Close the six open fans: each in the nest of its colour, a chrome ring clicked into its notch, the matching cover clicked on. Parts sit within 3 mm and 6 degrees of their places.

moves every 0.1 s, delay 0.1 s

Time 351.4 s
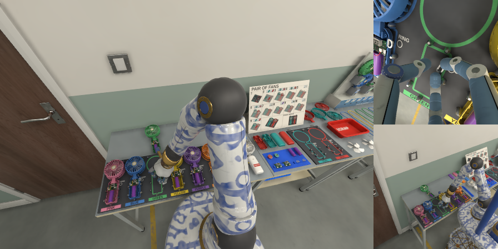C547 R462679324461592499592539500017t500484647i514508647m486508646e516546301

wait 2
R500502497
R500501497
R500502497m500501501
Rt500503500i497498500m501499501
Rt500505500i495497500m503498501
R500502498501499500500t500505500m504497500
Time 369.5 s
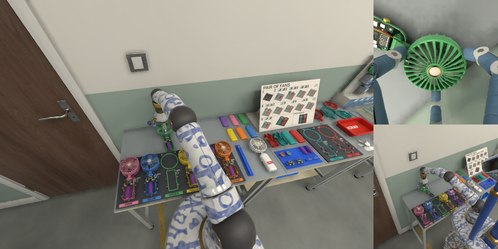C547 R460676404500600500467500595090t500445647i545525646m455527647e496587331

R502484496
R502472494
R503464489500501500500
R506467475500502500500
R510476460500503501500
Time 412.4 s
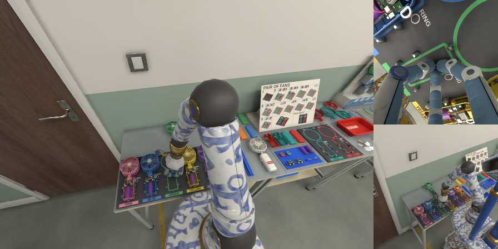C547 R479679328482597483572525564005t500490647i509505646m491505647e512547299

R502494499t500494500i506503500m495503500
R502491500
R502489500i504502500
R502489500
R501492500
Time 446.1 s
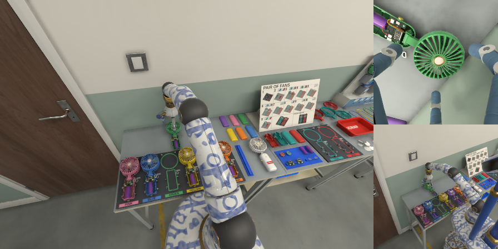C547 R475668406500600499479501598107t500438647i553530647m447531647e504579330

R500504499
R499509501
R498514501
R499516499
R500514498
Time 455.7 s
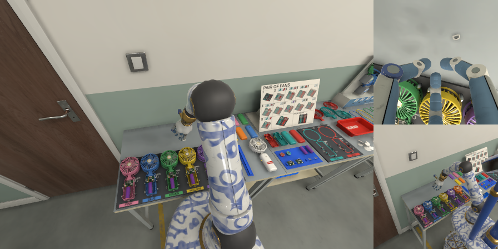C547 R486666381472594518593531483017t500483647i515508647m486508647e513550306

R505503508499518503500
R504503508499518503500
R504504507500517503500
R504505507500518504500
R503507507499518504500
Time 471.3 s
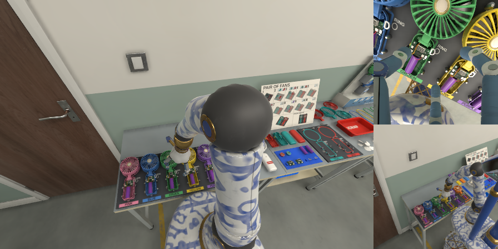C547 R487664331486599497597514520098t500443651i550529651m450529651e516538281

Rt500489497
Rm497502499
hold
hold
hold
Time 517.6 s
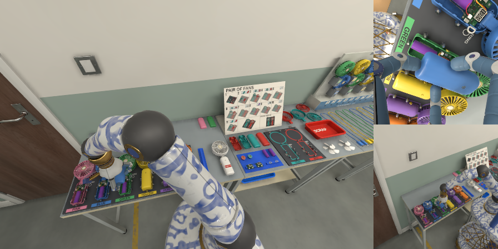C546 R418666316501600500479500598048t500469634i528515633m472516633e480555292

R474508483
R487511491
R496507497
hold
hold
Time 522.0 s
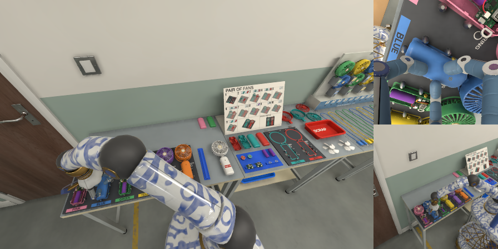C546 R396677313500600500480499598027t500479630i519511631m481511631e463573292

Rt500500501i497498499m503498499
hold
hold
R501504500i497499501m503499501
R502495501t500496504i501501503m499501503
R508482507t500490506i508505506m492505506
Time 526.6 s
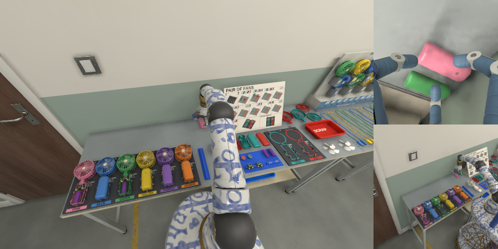C546 R524676423500600500479500598057t500463638i531518638m469518638e528589345

R501519499
R500515500
R500510500500500500500t500502498i498499497m502499497
R500505500t500505495i496498495m504498495
R500503500m504498495
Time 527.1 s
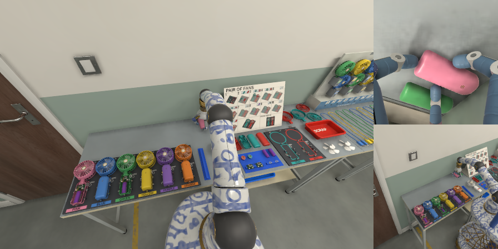C546 R525685422500600500479500598054t500464637i530517637m470517637e528593346

Ri497498497m504498497
Rt500501501i500499500m501500500
Rt500500503i497498499m504498499
Ri496498499
Rt500502500i495498497m505497497
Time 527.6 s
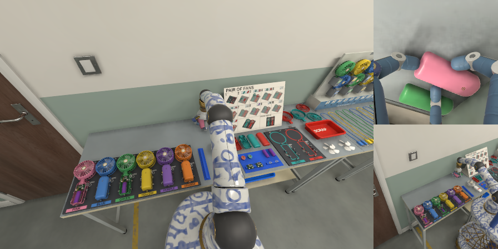C546 R525685422500600500479500598049t500467635i529516634m472516634e528593346

hold
hold
Rt500502499i495499498m505499498
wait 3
R501494500
R500486500
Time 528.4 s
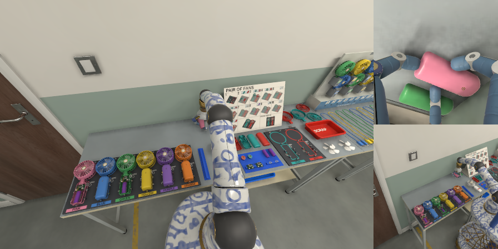C546 R525685422500600500479500598049t500468635i528515633m472516633e528593346

R500474499
R497464497
R487463489
R475469480
R466482472t500502499
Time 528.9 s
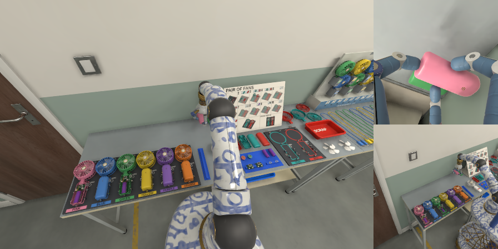C546 R522671420500600500479500598049t500468635i528516633m472516633e527583342

R462493467
R459499466
R458500466499501501500
R458500466
R459499466
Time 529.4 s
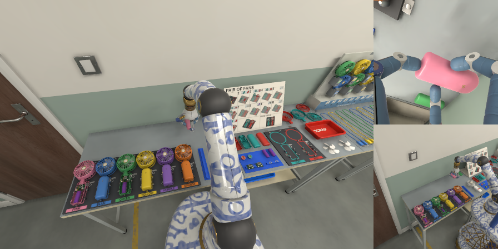C546 R502666403500600500480500598047t500469634i528515633m472515633e518567331

R459499466
R458500466
R458500466
R459500466
R459500466
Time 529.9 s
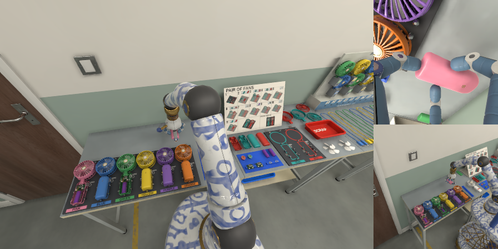C546 R477666382500600500480500598047t500469634i528515633m472515633e508559321

R459499466
R458499466500500501500
R458500466
R458500466
R458500466
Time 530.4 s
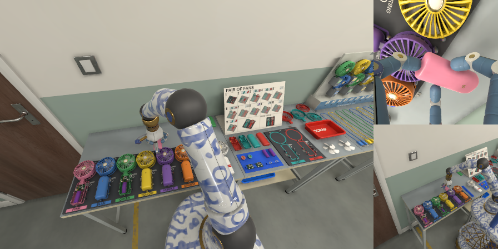C546 R454666363500600500480500598047t500469634i528515633m472515633e498556313

R458500466
R458500466500501500500
R458499466
R458499465500500501500
R459500465
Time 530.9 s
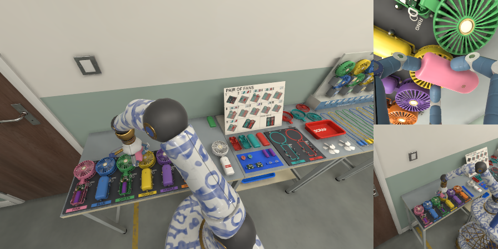C546 R431666344501600500481500598047t500469634i528515633m472515633e487557305

R459500466
R458500466
R458500466
R459499466
R459499466
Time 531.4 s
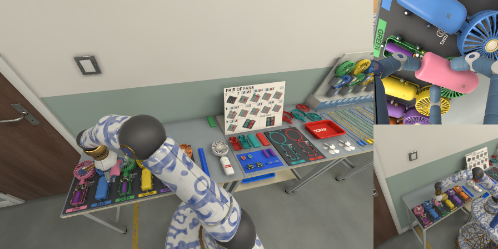C546 R409666325500600500481500598047t500469634i528515633m472515633e475562297

R458500466500500501500
R459501466
R461502467
R466504472
R477509481
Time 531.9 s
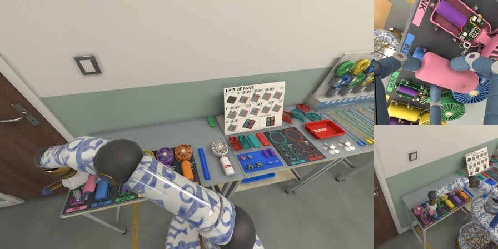C546 R387667307501600500481500598047t500469634i528515633m472515633e462573289

R490512491
R497507498
hold
hold
hold
hold
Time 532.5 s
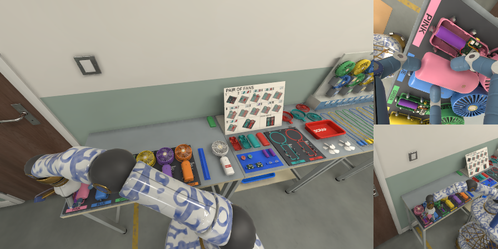C546 R383670303500600500481500598047t500469634i528515633m472515633e458579287

R494502499
R486504497
R477508496
R474511496500501500500
R482512497
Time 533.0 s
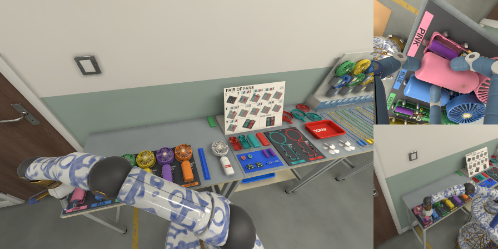C546 R376673302500600500481500598047t500469634i528515633m472515633e454586286

R493512498
R498510500
R499509500i496500499m504500499
Rt500501500i499500500m501500500
R501501500t500499501i501500501m500500501
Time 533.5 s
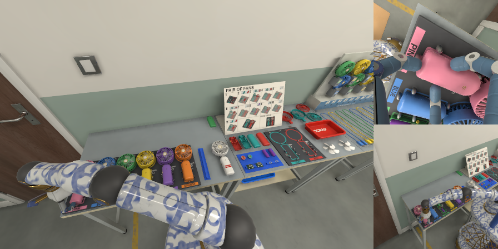C546 R372679301500600500482500598047t500470634i528515633m472515633e450597285

Rt500498501i501501502m499501502
Rt500497503i502501503m498501503
Rt500497503i503502504m497502504
hold
Rt500498501
Ri500501501
Rm500501500
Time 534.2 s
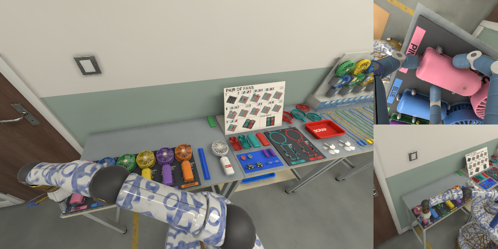C546 R372679301500600500482500598054t500466638i531517637m469517637e450596285

Rt500499500
Rt500499500
Rt500499500
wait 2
R500494500
R500488501t500502498i498499497m502498497
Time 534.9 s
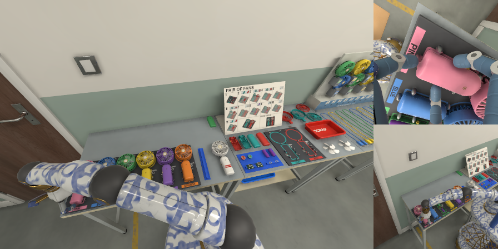C546 R373679301500600500482500598056t500464638i531518638m469518638e450596285

R499489504t500508495i493496495m507496495
R499494509t500512495i490494495m510494495
R498497512i491494497m510494498
R498499511i494497499m505497499
R499501508i496498500m504498500
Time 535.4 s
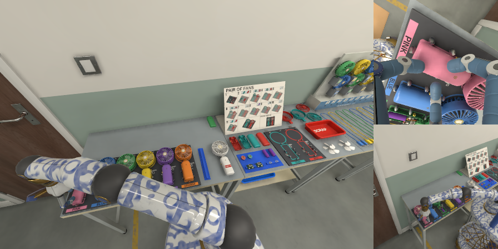C546 R372674305500600499482501598034t500475633i522512633m478512633e450597287

R499503506t500502500i498499500
R499503503t500502500
R500504501
R501506500
R500507500
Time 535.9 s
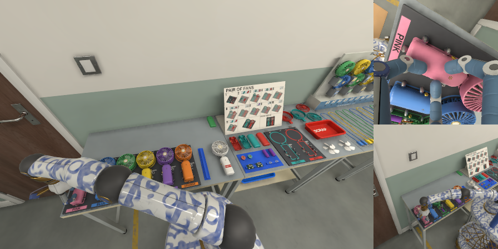C546 R371676307500600499482501598028t500478632i519511633m481511633e449601288

R500508500
R500510500
R500512500
R500514500t500499501i498499500m502499500
Ri497499500m503499500
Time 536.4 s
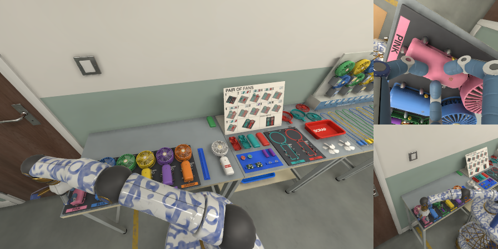C546 R371677308499600500482500598026t500480630i519510631m482511631e449602288

Rt500499502
Ri497499500
hold
R501511500
R502505499
R504496499
R506481498t500496503i501501502m499501502
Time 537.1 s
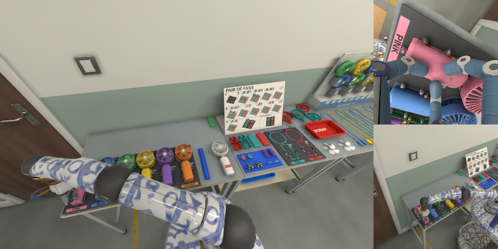C546 R372677307500600500482500598024t500480630i518510631m483510631e450601288

R507467498t500490504i508505504m491505504
R507469499t500487504i513507504m487507504
R505478499i511507503m488506503
R502489499i507504502
hold
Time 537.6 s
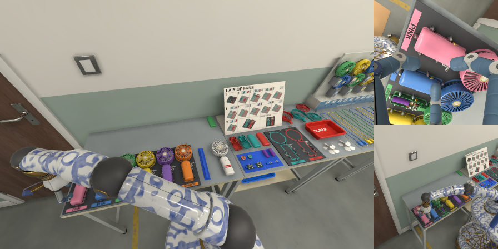C546 R375664306500600500482500598049t500467635i528516635m472516635e453589288

hold
hold
B501500500
B506499500
B514498500
B518497501
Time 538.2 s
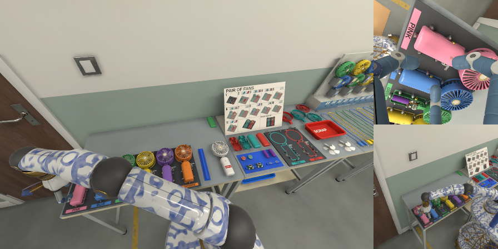C546 R375664307500600500482500598052t500466636i529517636m470517635e453589287

B514498501
hold
hold
hold
hold
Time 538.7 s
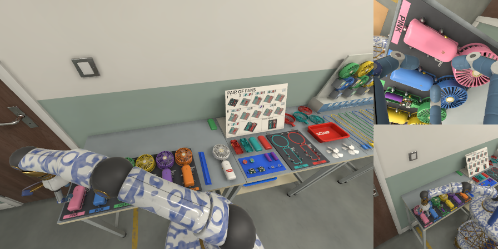C546 R375664306500600500482500598052t500466636i529517636m470517635e453589288

R507500505t500499501i501501501m499501502
R515500510
R525500518500499500500
R534500524500498499500
R542500529500497499500
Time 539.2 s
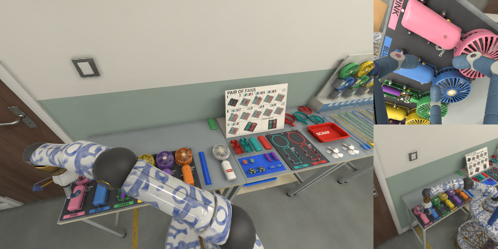C546 R383665312500600500481500598055t500465637i530518637m469518637e457582290

R545500530500497499500
R546500531499497498500
R547500531499497498500
R547501531500496498500
R546501531500496498500
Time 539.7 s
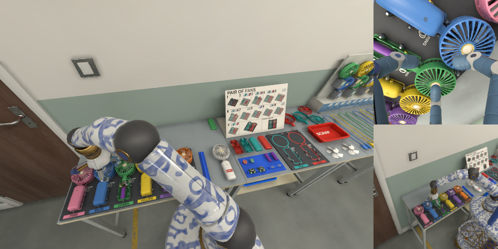C546 R407665329502600499475501597055t500465637i530518637m469518637e471566298

R546501531500496498500
R546501532500496498500
R546500531500496498500
R546500531500496498500
R546501531500496498500
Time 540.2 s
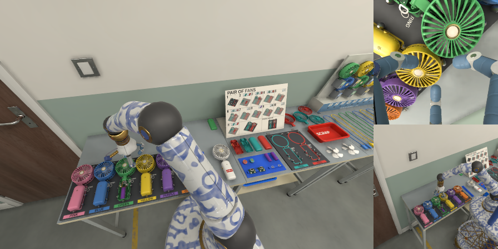C546 R432665346504600500467501594055t500465637i530518637m469518637e484559304

R546501531500495498500
R546501531500495498500
R546500531500496498500
R546500531500496498500
R546500531500495498500
